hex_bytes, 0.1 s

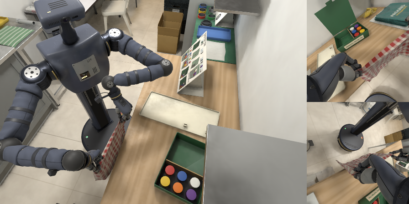R -261 837 230, 30 91 -30, -24 37 89, 0, tips 15 43 124, 25 49 125, 6 48 126, -10 43 56, -22 42 51. L -174 838 496, -19 97 -13, -85 -10 51, 0, tips 15 -41 125, 25 -52 125, 7 -50 126, -10 -43 56, -22 -41 51. Base. Camera 1002, 0 81 59, 100 0 0

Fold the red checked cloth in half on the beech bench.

800800800800800800FE8800800800800800800800800800800800800800800800800800800800800800FFF800800800800800800800800800800800800800800800800800800
